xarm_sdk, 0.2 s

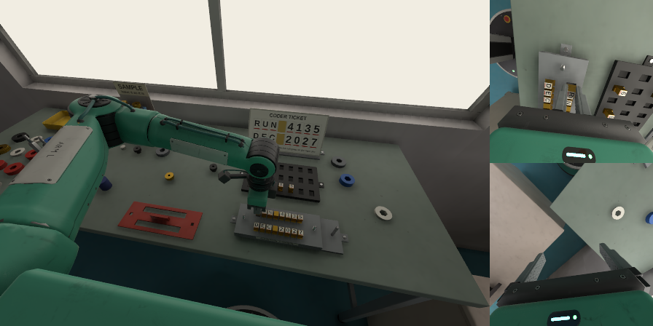R 429 -549 231, -1 -1 -100, 58 81 -1, 110. L 444 26 57, 0 0 -100, 100 -1 0, 15. Base. Camera 134 11 566, 69 12 -72, 17 -99 0
right.set_servo_cartesian([428.6, -548.8, 230.7, -179.6, -0.1, 144.3])
right.set_gripper_position(850)
left.set_servo_cartesian([443.6, 25.8, 56.9, 180.0, -0.2, 89.2])
left.set_gripper_position(116)
base.move(0.0, 0.0, 0.0)

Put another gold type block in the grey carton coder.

right.set_servo_cartesian([428.4, -548.6, 230.9, -179.6, -0.1, 144.3])
left.set_servo_cartesian([443.1, 26.7, 53.1, 179.5, 0.2, 89.7])
left.set_gripper_position(70)
base.move(0.1, -0.1, 0.0)
